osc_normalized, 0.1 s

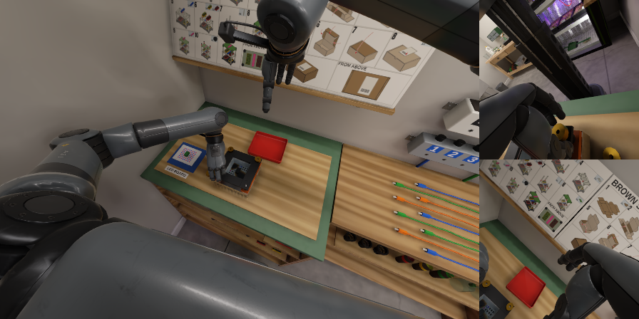R 502 50 454, 0 0 -100, 100 0 0, 96, tips 17 -13 122, 29 106 123, 6 107 125, -18 107 121. L 429 211 102, -1 0 -100, 91 42 -1, 35, tips 16 -21 123, 26 -72 125, 6 -73 124, -13 -40 67. Base. Head 16 56. Camera 118 21 714, 54 15 -83, 28 -96 0

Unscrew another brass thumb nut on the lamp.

[0.000, 0.000, 0.000, 0.000, 0.000, 0.000, -1.00, 0.000, 0.000, 0.000, 0.000, 0.000, 0.000, 0.000, 0.000, 0.000, 0.000, 0.000, 0.000, 0.000, -0.001, 0.003, 0.005, 0.001, 0.006, 0.40, 0.000, -0.025, 0.000, -0.003, 0.016, 0.000, 0.000, 0.025, 0.000, 0.000, 0.000, 0.000, 0.000, 0.000, 0.000, 0.000, 0.000]
